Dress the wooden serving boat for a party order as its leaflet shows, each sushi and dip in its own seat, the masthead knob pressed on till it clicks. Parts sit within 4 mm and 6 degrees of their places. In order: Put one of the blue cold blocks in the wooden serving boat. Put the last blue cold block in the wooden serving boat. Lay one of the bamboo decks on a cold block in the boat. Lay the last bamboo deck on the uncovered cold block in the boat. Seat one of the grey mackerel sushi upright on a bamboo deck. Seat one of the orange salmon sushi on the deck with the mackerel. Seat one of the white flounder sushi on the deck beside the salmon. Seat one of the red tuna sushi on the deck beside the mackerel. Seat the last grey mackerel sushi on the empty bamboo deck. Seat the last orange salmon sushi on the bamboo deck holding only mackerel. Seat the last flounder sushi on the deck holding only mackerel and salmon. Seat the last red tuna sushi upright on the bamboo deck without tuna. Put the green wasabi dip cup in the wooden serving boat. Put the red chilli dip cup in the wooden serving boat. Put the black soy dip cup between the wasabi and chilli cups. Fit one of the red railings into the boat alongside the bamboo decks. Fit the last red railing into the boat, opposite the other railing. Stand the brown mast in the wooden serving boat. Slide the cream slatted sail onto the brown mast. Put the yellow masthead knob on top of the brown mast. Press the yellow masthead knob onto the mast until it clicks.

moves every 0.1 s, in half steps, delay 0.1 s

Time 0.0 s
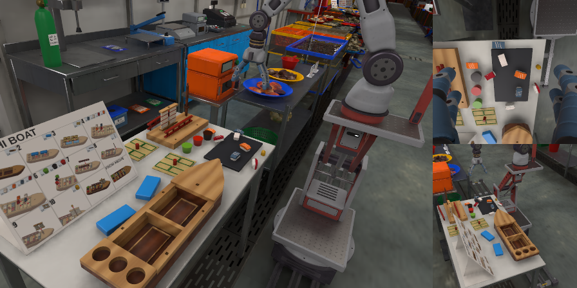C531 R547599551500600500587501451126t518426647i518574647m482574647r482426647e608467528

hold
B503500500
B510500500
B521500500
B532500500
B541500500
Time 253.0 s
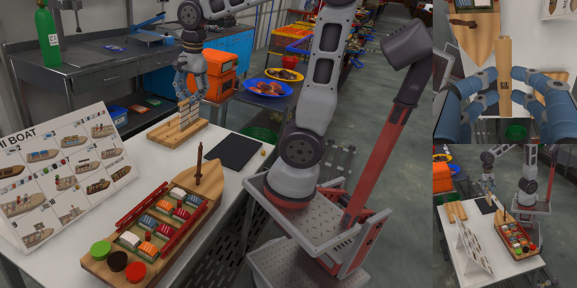C531 R488588464500600501412500548014t518485645i518514645m482515644r482485645e571497434

R529466405
R531468406
R526474413i500473487
R523486427
R514504453
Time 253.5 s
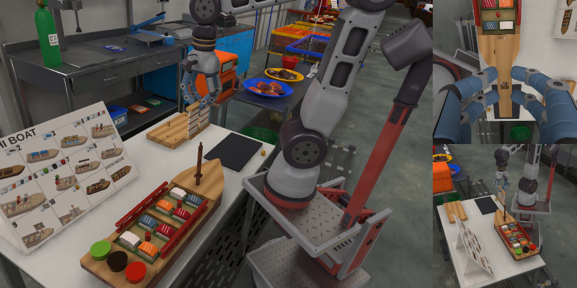C531 R496580442500600501412500548014t518485645i518515645m482515645r482485645e588497431

R507518476
R501518491
R499508497498498499500
hold
hold
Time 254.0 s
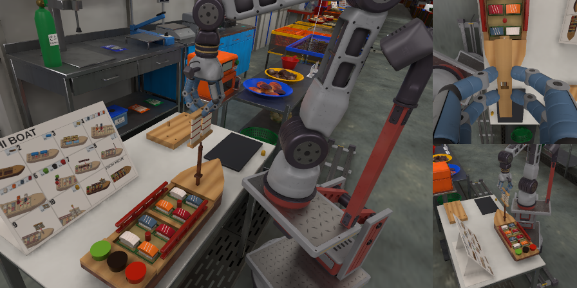C531 R498583435501600500412501548014t518485645i518515645m482515645r482485645e590498432

R505500499499502502500
R508502498499504502500
R505506499
R501514498
R500516500
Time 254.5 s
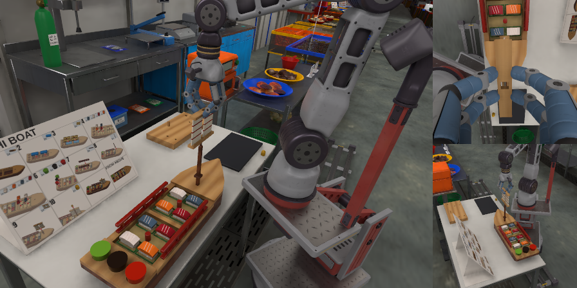C531 R499584435500600499413500549014t518485645i518515645m482515645r482485645e591498432

R500516500
R500516500
R500514500
R500508500
hold
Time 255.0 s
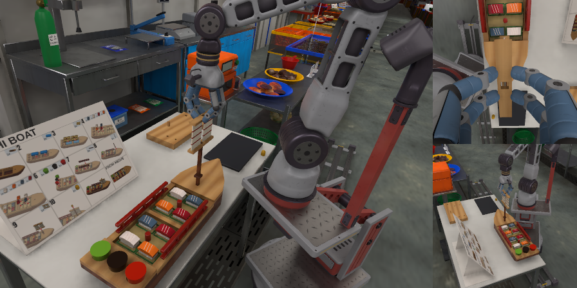C531 R499588435500600499413500549014t518485645i518515645m482515645r482485645e589498432

R500500500
hold
R500502500
R500516500
R500532500
R500552500
R502568501502500501500
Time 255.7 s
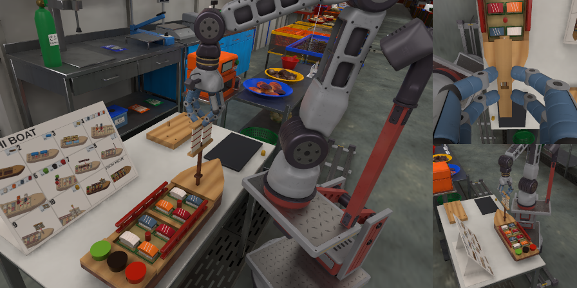C531 R499592435500600499413500549014t518485645i518515645m482515645r482485645e588498432

R499570502
R499562502
R500548500
R500536500
R500534500
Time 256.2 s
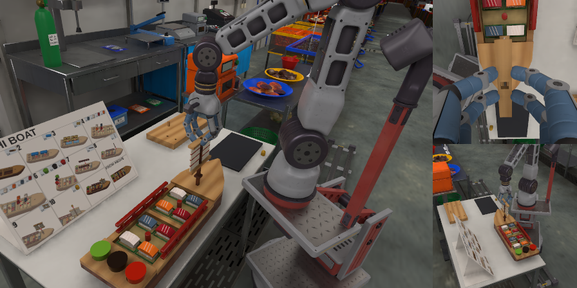C531 R499608435500600500413500549014t518485645i518515645m482515645r482485645e580497432

R500534500
R503532499
R502528501
R500516500
hold
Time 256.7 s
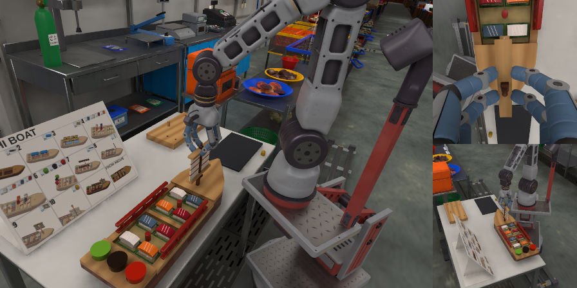C531 R499616435500600500413500549014t518485645i518515645m482515645r482485645e574497433

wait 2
Rt500510496i500485495m500486495r500514495
Rt500500499i500499500m500499500r500501500
Rt500499500i500501500m500501500r500499500
hold
Rt500499500
Ri500500499m500501500r500499500
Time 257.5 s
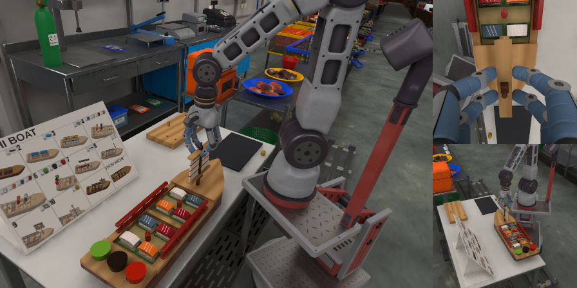C531 R499617435500600500413500549018t518483645i518517646m482517645r482483645e574497433

Rt500496500i500504500m500504500r500496500
hold
Ri500504500
Rt500498501i500503501m500502501r500498501
R500492500t500498501i500503501m500502501r500498501
R500478500m500503501r500498501
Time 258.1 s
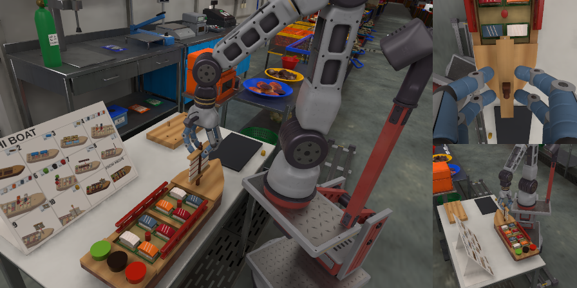C531 R499618435500600500413500549027t518478646i518521646m482521645r482479645e574497433

R501456505r500498501
R503432514500504500500t500499500i500501500
R515436530500512500500t500498500i500502500m500502500r500498500
R526466553501520498500
R538500572501526498500
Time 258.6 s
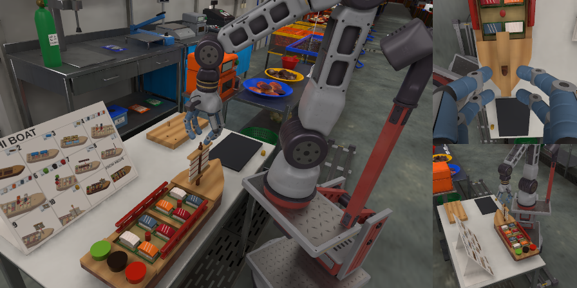C531 R500606437499600500414499551031t518476647i518523646m482524646r482477647e583497432

R544518582501530498500
R550528584500534500500
R553532583500534500500
R558534582501534498500
R559536580503534499500
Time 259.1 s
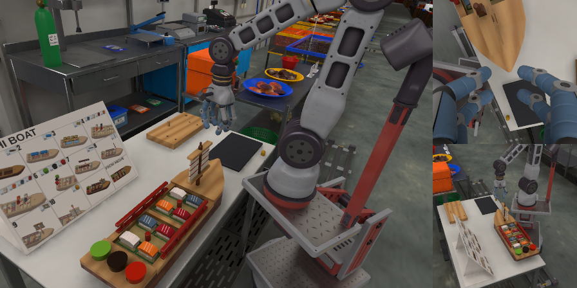C531 R512609460500600499433500574034t518475647i518525646m482525646r482475646e586497428

R560536578503534499500
R564536576503534499500
R566540572502534497500
R568540569502532497500
R569542567503532499500
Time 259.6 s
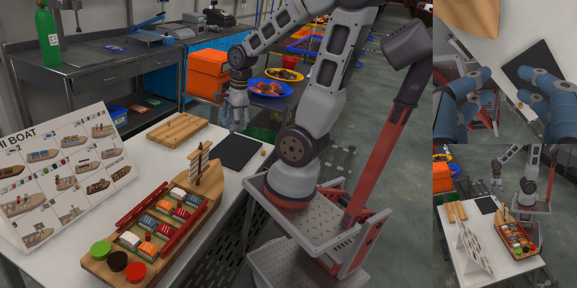C531 R528619480500600499459501591034t518475647i518525646m482525646r482475646e580497428

R571542564503532499500
R572544562501534498500
R573544560501532498500
R575544557504532498500
R576546555504532498500
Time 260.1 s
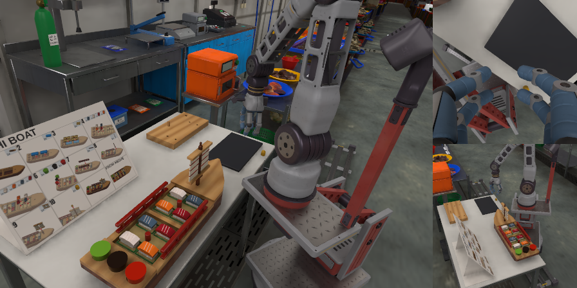C531 R547630498499600499487501599034t518475647i518525646m482525646r482475646e572497440

R578546554501532498500
R579548552501532498500
R575548545502528497500
R568548538502524497500
R548546529501518498500
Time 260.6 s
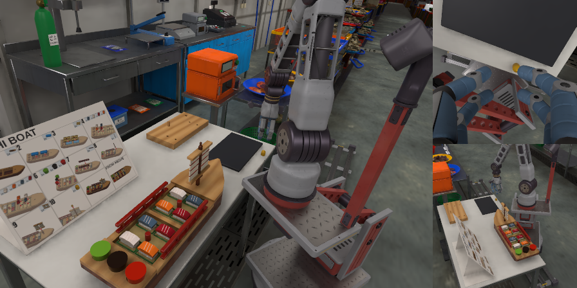C531 R565641511500600499514501599034t518475647i518525646m482525646r482475646e572500460

R526542515501510498500
R509530505501504498500
R502514501
hold
hold
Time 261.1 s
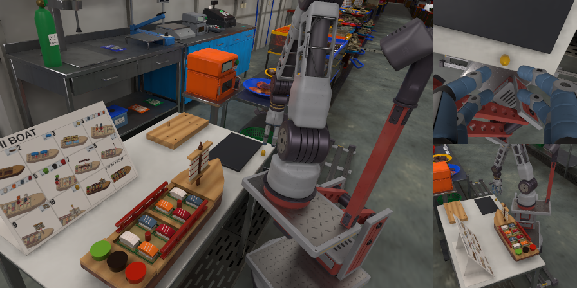C531 R574651516501600500525500597034t518475647i518525646m482525646r482475646e574504472

R501512498
R503526499502500501500
R505542499
R505550499
R503548499
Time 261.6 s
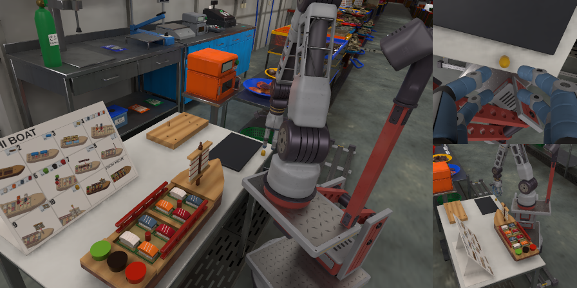C531 R574654516500600501525499597034t518475647i518525646m482525646r482475646e575507477

R502538501t500502500i500499500m500499500r500501500
R500530500t500505500i500495500m500496500r500505500
R500524500t500508500i500492500m500492500r500508500
R500514500t500505500i500490500m500490500r500506500
R500506500t500505500i500495500m500496500r500505500
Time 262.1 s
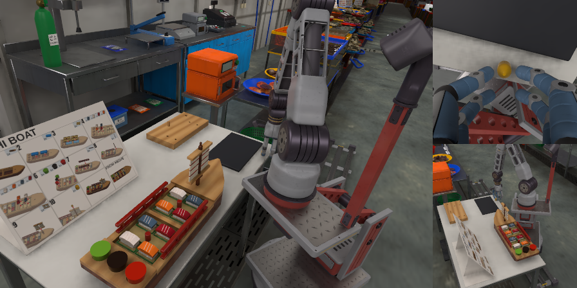C531 R575666516500600501525499597025t518480647i518521646m482521646r482479646e575513488

Rt500504500i500496500m500496500r500505500
Rt500506498i500492497m500494498r500507498
R500498500t500511495i500483492m500485493r500515493
R500484500t500516492i500476488m500479489r500520489
R498464499500498500500m500484492r500515492
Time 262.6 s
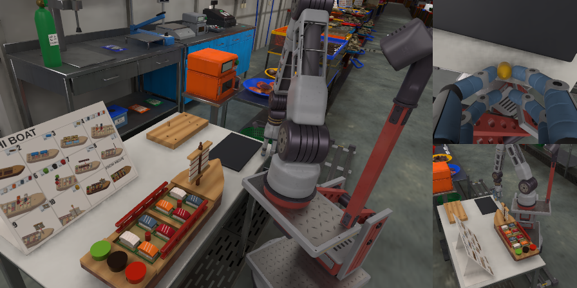C531 R575667516500600501525499597015t518484646i518515646m482510644r482490644e575513489

R485440493500494500500t500517493i500476490m500487495r500513495
R467424485500486500500
R445426472500476500500i500476489r500513494
R428436461500466500500
R422442455497462501500t500516493i500477490m500488494r500512494
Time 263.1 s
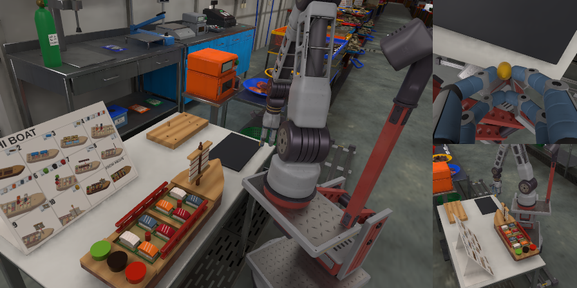C531 R568651512500600501515499599014t518485646i518515646m482505643r482494643e572503470

R423446454497462501500t500515494i500478491m500489495r500511495
R424448452499462502500i500479491m500490495r500510495
R426448449499462502500t500514494i500480491m500491495r500509495
R427448447497462501500i500481492m500492496r500508496
R428450445497462501500t500513494i500482492
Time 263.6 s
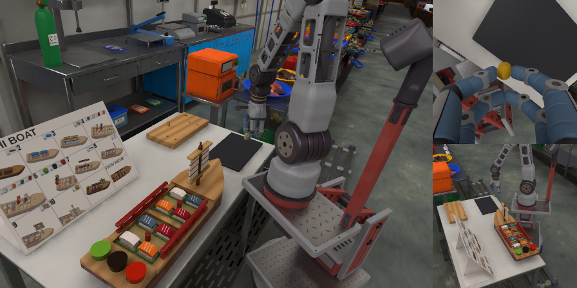C531 R548636499501600501480499598014t518485646i518515646m482505643r482494643e570498446

R431452444499462502500t500513495m500493497r500507497
R433452441499462502500
R434454439497462501500
R435456438497462501500
R438456437497464501500t500513495i500483493
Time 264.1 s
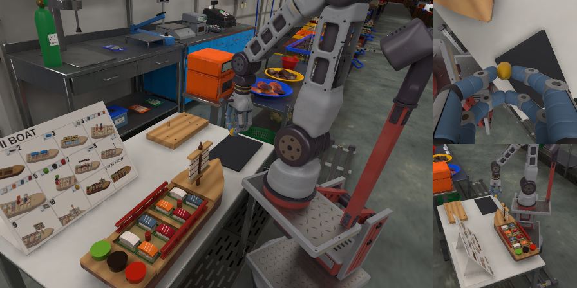C531 R530623483501600501447499585014t518484647i518515646m482506643r482494643e577497431

R440456433497464501500t500512495m500494497r500506497
R441458432497462501500i500484493
R444460429499462502500
R445462428499462502500
R446462426497462501500
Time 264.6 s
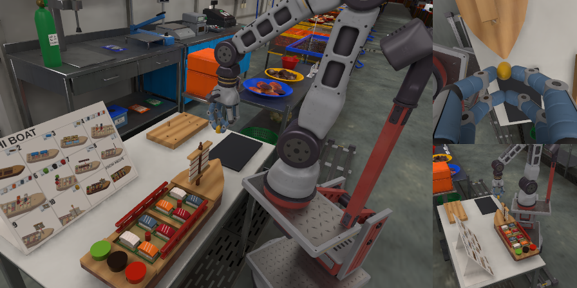C531 R515611465501600502422500562014t518484647i518515646m482506643r482494643e585497428

R448464424496462500500
R450466424497462501500
R456474429497466501500
R466484440497472501500
R479506462497484501500
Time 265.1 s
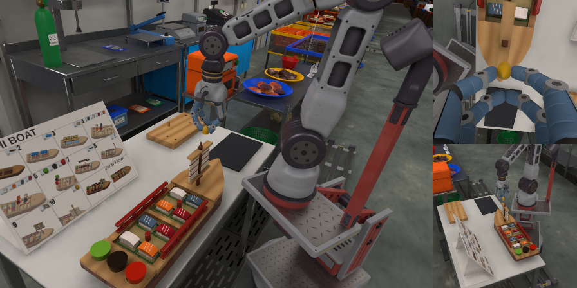C531 R502602445500600501405500532014t518484647i518515646m482506643r482494643e586497431

R490522482497492501500
R496520495
R498508499
hold
hold
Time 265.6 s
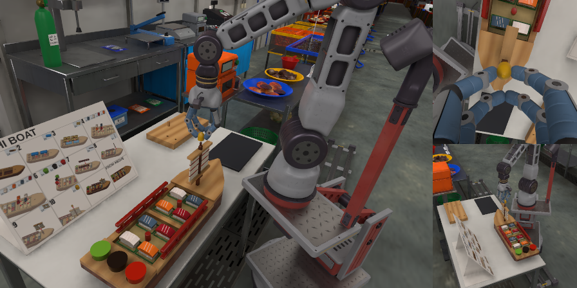C531 R499604440500600500403500524014t518484647i518515646m482506643r482494643e582497432

R501500503499500497500
R501500503497500493500
R501506503
R501510503499500497500
R500510500
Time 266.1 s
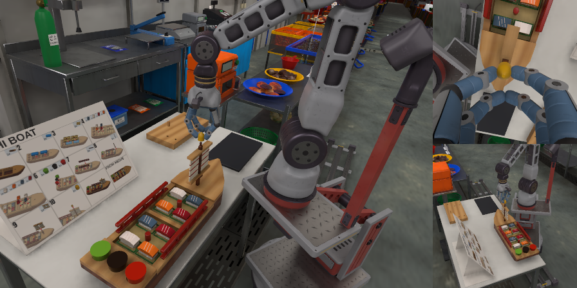C531 R500605440503600499403503525014t518484647i518515646m482506643r482494643e580497432

R500508500
R500508500
R500510500
R500512500
R500510500
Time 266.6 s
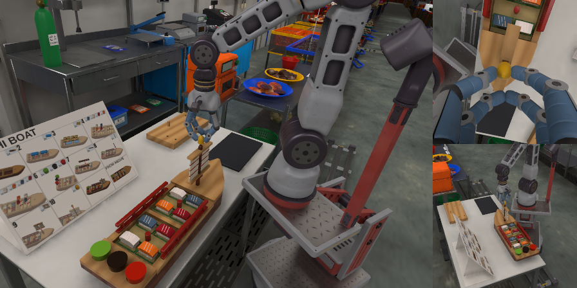C531 R499608440504600499403504525014t518484647i518515646m482506643r482494643e578497432

R500506500
R500502500
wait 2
Rt500506498i500492498m500497499r500503499
Rt500501500i500499500m500499500r500501500
Rt500499500i500501500m500501500r500499500
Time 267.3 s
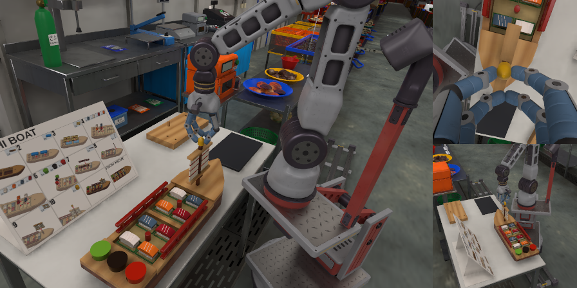C531 R499609440504600499403504524015t518484647i518515646m482506643r482494643e577497432

hold
Rt500499499i500500499m500501499r500499499
Ri500501500m500501500r500499500
Rt500495500i500505500m500505501r500495501
Rt500493500i500507500m500512502r500488502
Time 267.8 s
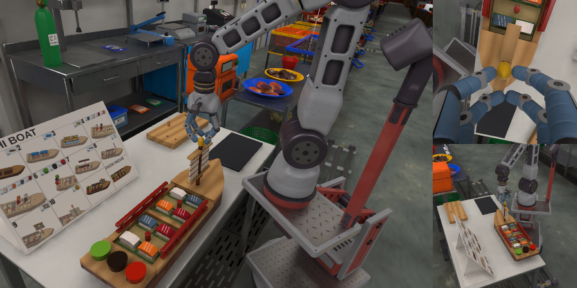C531 R499609440504600499403504524019t518482646i518517646m482507643r482492643e577497432

Rt500495500m500513503r500487503
Rm500511502r500490502
Rr500494501
hold
R500494500
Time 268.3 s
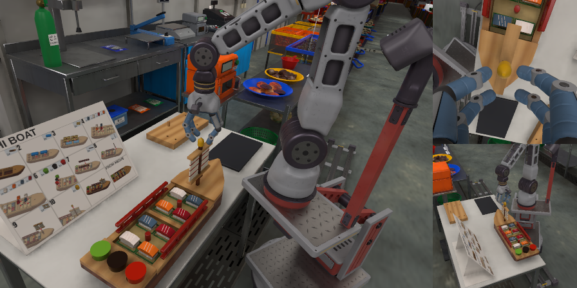C531 R499609440504600499403504524032t518476646i518524646m482521646r482479646e577497432

R500480500
R500470500501500503500t500503500i500497500m500498500r500503500
R501470498503500507500t500506500i500493500m500494500r500506500
R501478498t500509500i500490500m500491500r500509500
R501490498501500503500t500503499i500495499m500496499r500504499
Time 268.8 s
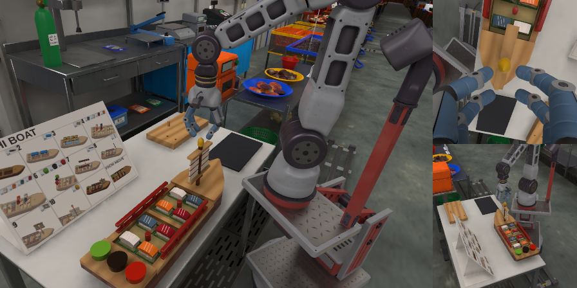C531 R499604440501600500403501524026t518479646i518521647m482521646r482479646e582497432

Rt500514494i500480491m500481492r500520492
Rt500502501i500498501m500500501r500501501
Rt500500502i500500502m500501502r500500502
Rt500499503i500503504m500503504r500497504
Rt500503500i500497501m500498501r500502501
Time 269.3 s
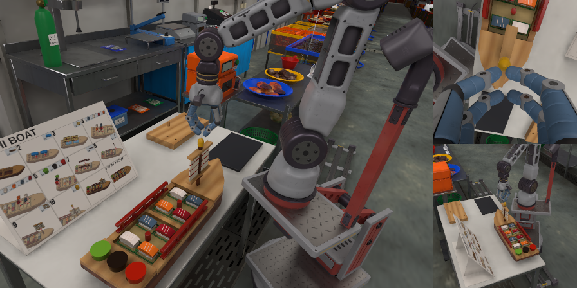C531 R500602440500600500403500524007t518487646i518510646m482512645r482489645e584497432

Rt500505500m500496500r500504500
Rt500505500i500495500m500496500r500505500
Rt500504500i500495500m500496500r500505500
Rt500504500m500496500r500504500
Rt500503500i500497499
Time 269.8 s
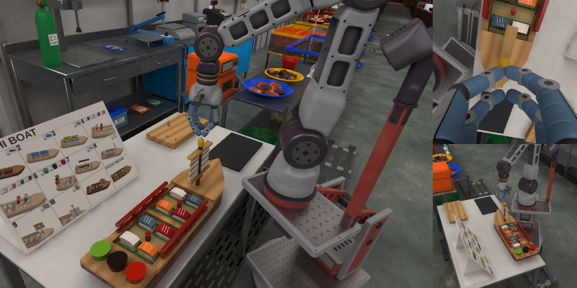C531 R500602440500600500403500524000t518492647i518507647m482509646r482492647e584497432

R500504500t500504498i500493497m500495498r500506497
R500508500t500505498i500492497m500494498
R500514500r500506498
R500518500r500506498
R500518500
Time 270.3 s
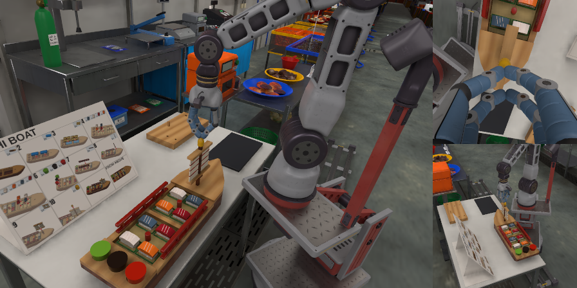C531 R500604440500600500403500524000t518494647i518506647m482507647r482494646e583497432

R500518500t500506497i500490496m500491496r500509496
R500520500
hold
hold
hold
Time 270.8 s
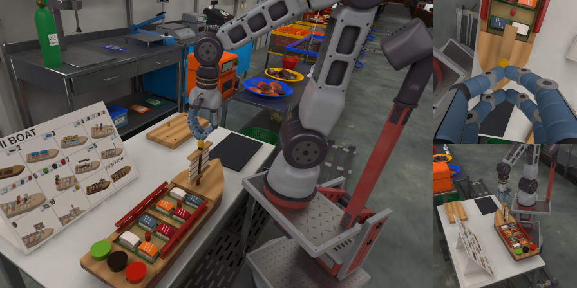C531 R499605440499600499403500525000t518494646i518506647m482507647r482495647e582497432

R502504501
R501490498
R496466491i500489495
R491448480503504499500t500507497r500510496
R476458458503508499500t500508497i500488494m500490495r500511495
R465476434500510500500
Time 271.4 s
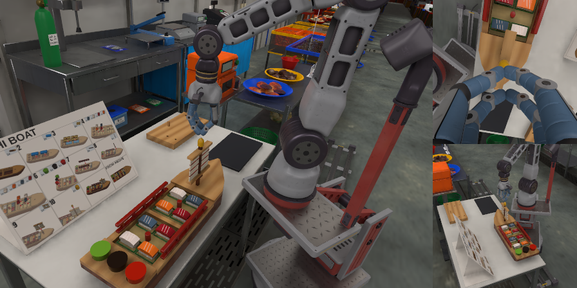C531 R498599438500600500403500526000t518494647i518505647m482507647r482495647e585497432

R457488420500512500500t500491503i500506502m500507502r500493502
R457490416500512500500t500462506i500542506m500541506r500458506
R455492415498512499500t500443503i500565501m500560502r500434501
R455490415497512501500t500447496i500558496m500556496r500442496
R456490418499512502500t500469493
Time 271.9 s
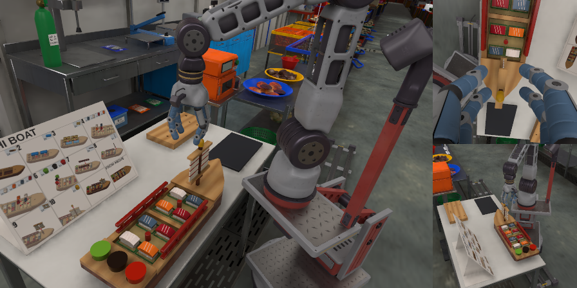C531 R488595417500600501407500536067t518457653i518541654m482541653r482459654e574497432

R461492425500512500500m500514496
R470494445498510499500
R481496465497506501500
R491498483
hold
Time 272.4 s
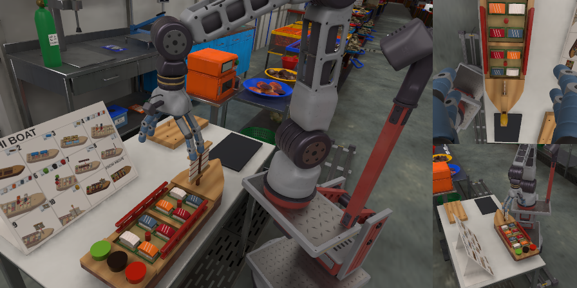C531 R480593400500600501410500544126t518427646i518573647m482574647r482426646e564497428

hold
hold
hold
hold
hold
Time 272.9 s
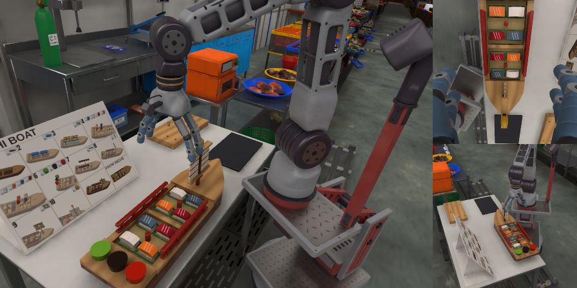C531 R479593399500600500410500544126t518426646i518573647m482574647r482426646e563498428

hold
hold
hold
hold
hold
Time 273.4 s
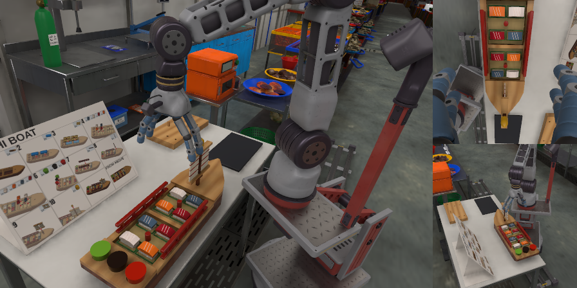C531 R479593399500600500410500544126t518426646i518573647m482574647r482426646e563498428

done
